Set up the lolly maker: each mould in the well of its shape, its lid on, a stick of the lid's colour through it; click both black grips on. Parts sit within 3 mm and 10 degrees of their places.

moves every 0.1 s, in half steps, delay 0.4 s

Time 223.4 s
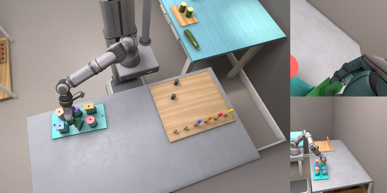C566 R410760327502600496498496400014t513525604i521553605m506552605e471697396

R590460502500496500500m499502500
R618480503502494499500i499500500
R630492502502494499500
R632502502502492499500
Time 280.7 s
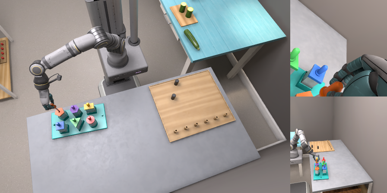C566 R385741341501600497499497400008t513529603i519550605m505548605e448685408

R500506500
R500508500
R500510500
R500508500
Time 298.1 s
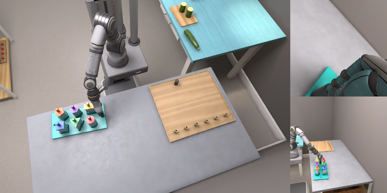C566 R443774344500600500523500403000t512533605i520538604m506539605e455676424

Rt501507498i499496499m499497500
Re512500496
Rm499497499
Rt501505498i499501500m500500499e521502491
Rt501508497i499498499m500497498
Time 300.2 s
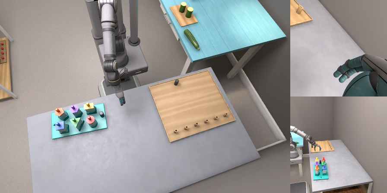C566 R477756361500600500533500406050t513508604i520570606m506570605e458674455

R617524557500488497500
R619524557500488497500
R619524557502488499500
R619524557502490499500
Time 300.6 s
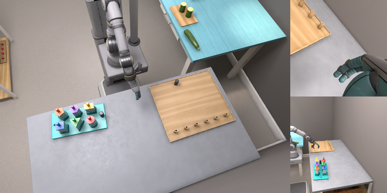C566 R500759373499600500540500408050t513508604i520570606m506571605e462675460

R619524557502490499500e556506497
R619524557500488497500e561510501
R619524557500488497500
R619524557500488497500
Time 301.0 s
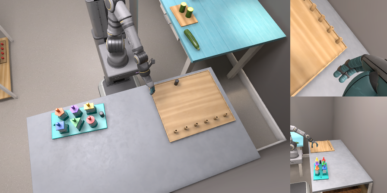C566 R518763382499600500546500411050t513508604i520570606m506571605e466675460

R617524557502490499500
R613524555502492499500e566528507
R595520545e554524501
R571514534e538518496
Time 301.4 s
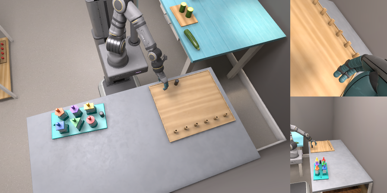C566 R539767392499600499551500414050t513508604i520570606m506571605e477677461

R543508520502498499500
R520502510
hold
hold
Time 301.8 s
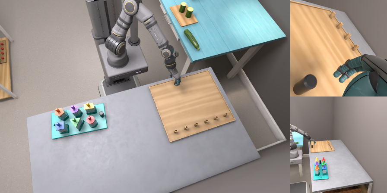C566 R558771402499600499555500417050t513508604i520570606m506571605e489682462

hold
hold
hold
R498498497
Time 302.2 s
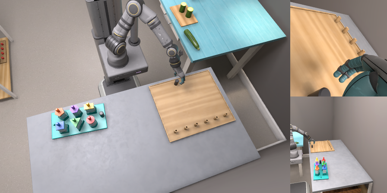C566 R564772405500600500556500417050t513508604i520570606m506571605e492684462

R496498495
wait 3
R497512500t500505500i500497500m500497500
R497526500t500510500i500492500m500491500
R499536498t500513500i500489500m500488500
R499538498502500499500t500511500i500487500m500488500
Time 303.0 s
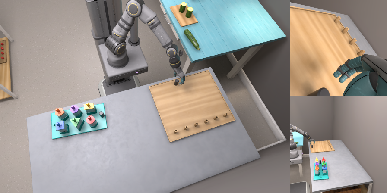C566 R564772405500600500556500417050t513508604i520570606m506571605e491684462

R498530497t500510500i500486500m500488500
R499522498t500504500i499493499m500494499
R499512498t500499500m500499499
Rt501513496i498493497m499495497
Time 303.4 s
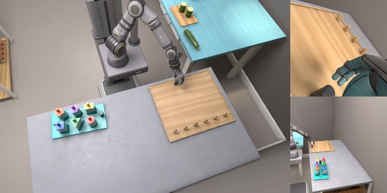C566 R564777405500600500556500417030t513518604i520561606m506561605e493685462

Rt503527490i498488496m499490496
Rt504534485i498484494m499486494
hold
Ri497482493m500485493
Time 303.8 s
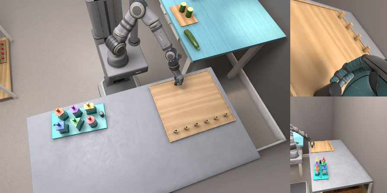C566 R564780405500600500556500417021t512520605i520553605m506555605e496686462

R499486498
R498466497
R495432496
R488402494
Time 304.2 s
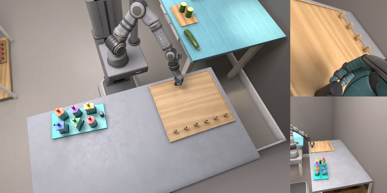C566 R564780405500600500556500417017t512523604i521553605m505554604e496686462

R476384491500502500500t506533485i496483494
R462378484500504500500
R443388475
R428402469500506500500e412476494
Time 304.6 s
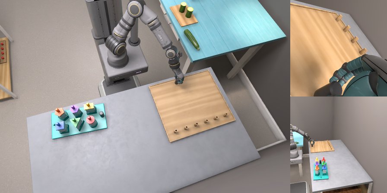C566 R563773405500600500556500417018t512523604i521552605m507554605e493684462

R411418462500506503500e423490521
R401428460500508500500
R389440457500506500500
R384452453500506500500
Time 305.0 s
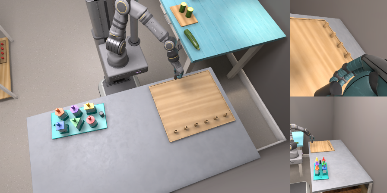C566 R557752402501600500555500416018t512523604i521553606m507554605e478677459

R378466450500506500500
R375478449500506500500
R374488448500508500500
R375494449
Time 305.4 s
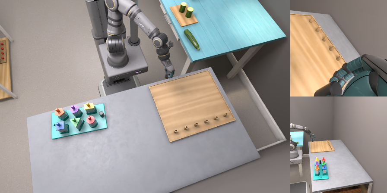C566 R537740394501600500551500414018t512523604i521553606m507554605e463677466

R375498449498508501500
R374500448
R374502448500508503500
R374504448500508503500
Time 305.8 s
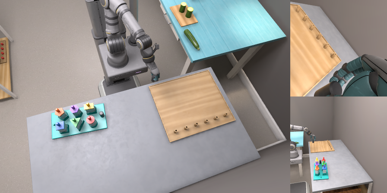C566 R515737385501600500548500412018t512523604i521553606m507554605e456679470

R374504448
R374502448498506501500e502492483
R374502448500508500500t507533485m498485494
R374502448498508501500
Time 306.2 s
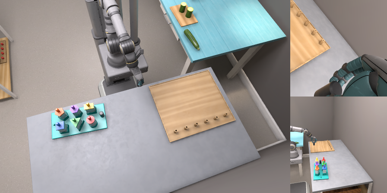C566 R494737376501600501544500410018t512523604i521553606m507554605e452680471

R374502448498508501500
R373502446498508501500
R373502446
R374504448500506503500
